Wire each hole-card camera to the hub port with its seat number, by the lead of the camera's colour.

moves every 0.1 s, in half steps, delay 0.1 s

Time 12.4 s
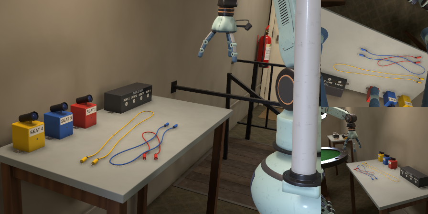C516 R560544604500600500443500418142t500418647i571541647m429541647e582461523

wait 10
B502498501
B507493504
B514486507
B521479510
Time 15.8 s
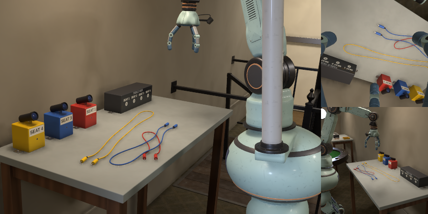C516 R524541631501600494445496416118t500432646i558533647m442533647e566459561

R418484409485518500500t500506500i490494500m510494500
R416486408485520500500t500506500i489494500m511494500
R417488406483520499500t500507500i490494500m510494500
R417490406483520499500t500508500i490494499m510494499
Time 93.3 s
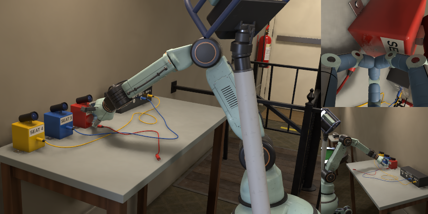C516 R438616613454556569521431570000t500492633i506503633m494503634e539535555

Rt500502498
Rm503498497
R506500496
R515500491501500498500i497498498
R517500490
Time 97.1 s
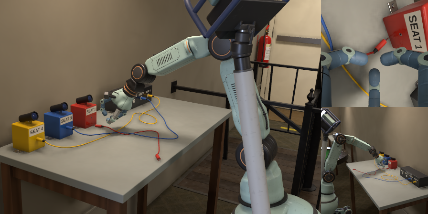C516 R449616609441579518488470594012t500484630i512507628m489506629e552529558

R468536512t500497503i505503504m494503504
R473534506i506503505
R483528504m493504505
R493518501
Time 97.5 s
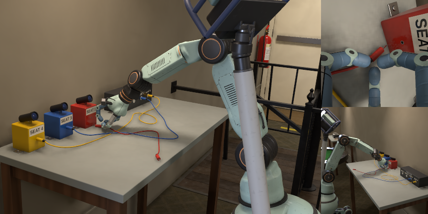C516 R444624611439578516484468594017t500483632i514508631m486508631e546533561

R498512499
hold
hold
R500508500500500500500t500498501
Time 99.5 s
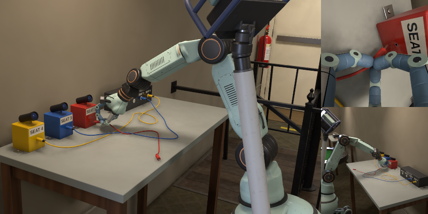C516 R443618611439578516485468594003t500490633i505503630m490507633e548531560

R500494500
hold
hold
R515482491500504496500
R530464481502510490500
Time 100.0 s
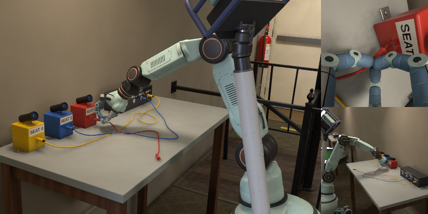C516 R444617611440578516485469594003t500490633i505503630m490507633e549531559

R544452469506516487500
R554454462509522489500
R549472463511524494500t500503498
R536494468515522500500t500504498i499499500m504496497
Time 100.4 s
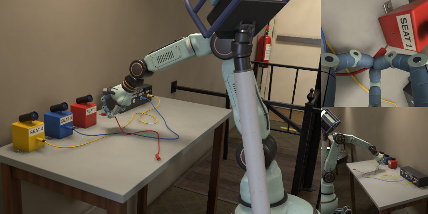C516 R454608604448581528495464593003t500490633i505503630m490507633e561525551

R502522490513516506500t500503498
R473542508511512509500i500500501m503497497
R463544514508508508500m504497497
R471532511504502506500
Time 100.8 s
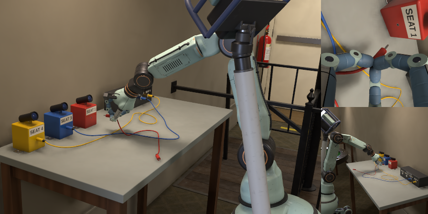C516 R453614603449576541507456590003t500490633i505503630m490507633e557526552

R486514507
R497504503501500503500
hold
hold
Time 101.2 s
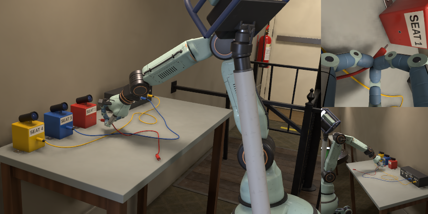C516 R450616604447574542508455589003t500490633i505503630m490507633e555527553

hold
hold
R489498506
R476496509
R469494510502502501500
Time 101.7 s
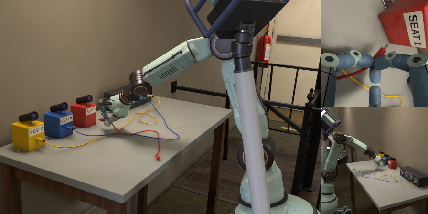C516 R448616605447574542508455589003t500490633i505503630m490507633e553528554

R472494509
R478498510
R484504511
R490506513
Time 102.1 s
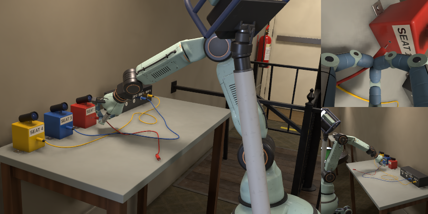C516 R443616607447573543509454589003t500490633i505503630m490507633e549530555

R493508512
R495510511
R496508509
R498502505503498503500
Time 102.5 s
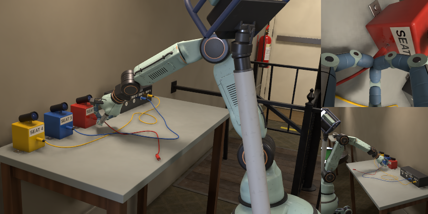C516 R441617610447573543509454589003t500490633i505503630m490507633e547531556

R497498501505498509500
R496496498506498511500t500504498m504496497
R495498498504498511500i499499500m505496497
R495500498m505496496
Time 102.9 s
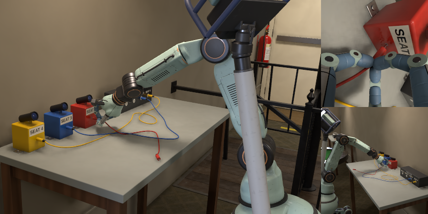C516 R441617610442568545510452587003t500490633i505503630m490507633e548530556

R496500498501500503500i499499499
hold
hold
R494500504t500505497i497498498m507495495
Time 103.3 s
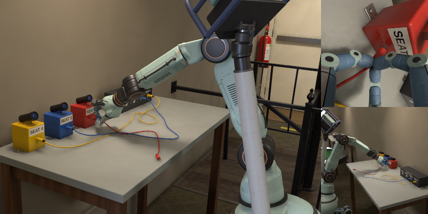C516 R441617610441567545511452587003t500490633i505503630m490507633e548530556

R489500506t500509494i493495494m512492490
R487500505t500513490i488493489m517489485
R486498507
R483500508
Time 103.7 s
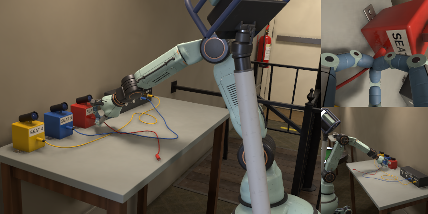C516 R439617610441567545511452587002t500490632i504503629m490507633e547531556

R483500508
R483500508i490493491
R480500511
R480500511
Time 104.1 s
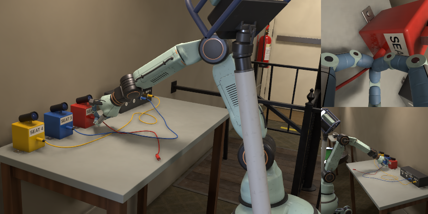C516 R438617611441567545511452587001t500489632i503502628m490506633e545532557

hold
hold
R489500504t500512494i494496496m514492490
R497500501t500509495i496498498m511494492
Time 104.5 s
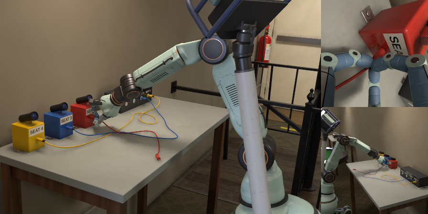C516 R438617611441567545511452587001t500489632i503502628m490506633e546532557

R503500499t500508496i498499499m509495494
R505500498t500506497i499499500m508495495
R505500498t500502498i503501501m504497496
R503500497t500494500i510505502m496501498
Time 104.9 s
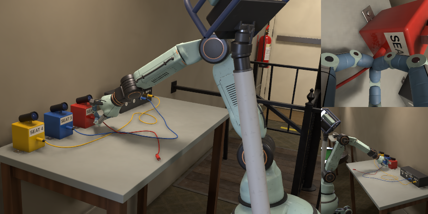C516 R439617611441567545511452587002t500490633i504503630m491507633e547531556

R505500498t500488501i514508503m491504499
R506498496t500488500m490505500
R507494494m493504501
R510492493t500498499i503502500
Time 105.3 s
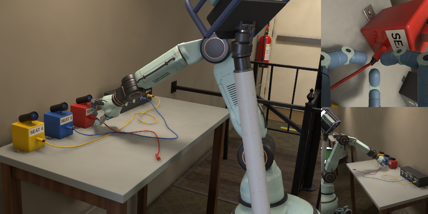C516 R440616610441567545511452587025t500478633i517510632m483510632e547531556

R512486492
R514484493t500501500
R509490495
R503496499
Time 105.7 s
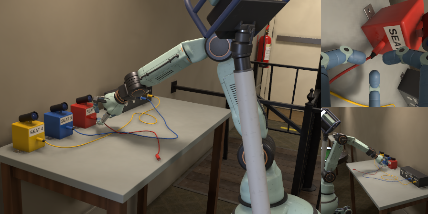C516 R443613608441567545511452587028t500478632i519511632m481511632e551529554

hold
hold
R510482491506498492500
R522464479511494481500
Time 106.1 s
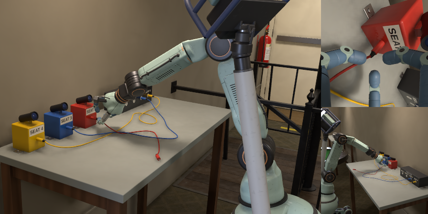C516 R443612608442568546509450586028t500478632i519511632m481511632e552528554

R536458463515490467500
R545464452517484457500
R549470449514480454500
R548474451510476452500
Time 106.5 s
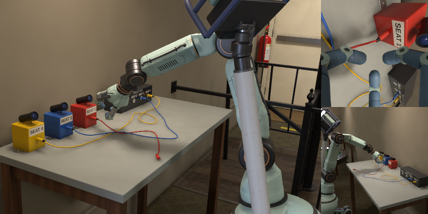C516 R453604599458576549484441579028t500478632i519511632m481511632e559525550

R547480453505472450500
R546484455499470452500
R545490457494468454500
R542492459490466458500
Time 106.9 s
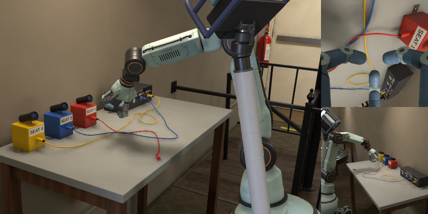C516 R463601589474586543451450572028t500478632i519511632m481511632e562524550

R541494461486462461500
R541496461483460464500
R540498463480460467500
R537500466477458472500
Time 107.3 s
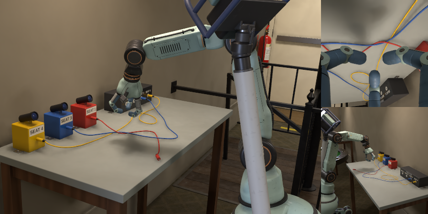C516 R474599579491596526419478554028t500478632i519511632m481511632e564524549

R536504468475456478500
R539506467471454481500
R539506467472454485500
R536506468472454490500
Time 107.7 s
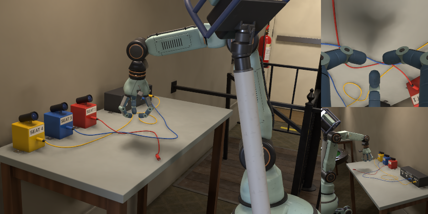C516 R482600571499600504403498524028t500478632i519511632m481511632e566523549

R538508469470454493500
R536512468469454497500
R536514468467454501500
R536516468468454503500
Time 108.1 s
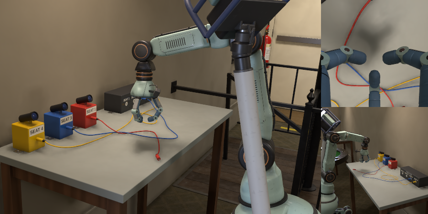C516 R490603563504598481401502489028t500478632i519511632m481511632e569523548

R538518469468456508500
R538520469468458512500
R535520470471460516500
R529520473474464515500
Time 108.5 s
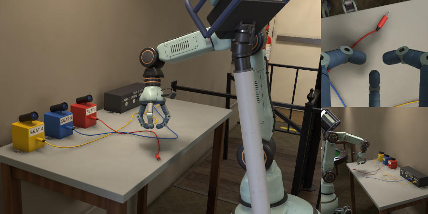C516 R499607555505592460410487459028t500478632i519511632m481511632e571522547

R524524480479472513500
R517524486484480511500
R510514491
hold
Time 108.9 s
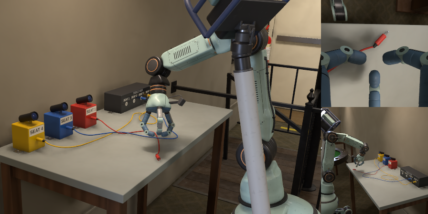C516 R503611552505587450418475448028t500478632i519511632m481511632e571522546

R500500500500500500500
hold
R497504497500496500500t500504500i497498500m504498500
R491522481500480500500t500505497i494496496m507496496
R487540464500466500500t500503500i498498500m503498500
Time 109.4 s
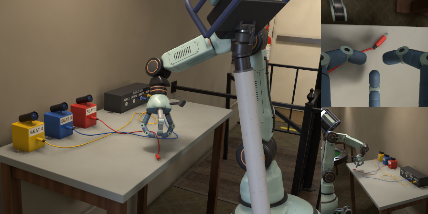C516 R502612551506587451420475446024t500480632i517510632m482510632e569523548

R493548462500474500500t500505498i493496496m507496496
R503544469t500498502i501501502m499501502
R507536479t500504498i493497497m507496497
R503530488t500498502i503502503m497502503
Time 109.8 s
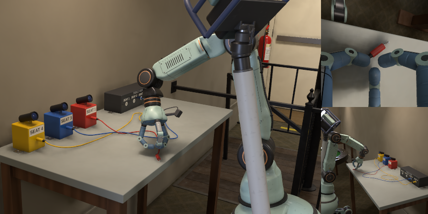C516 R502622543514587452429475434016t500483632i513508631m487508631e564524549

R501522494
R501512498
Rt500499500
R500504500t500498501m498501500
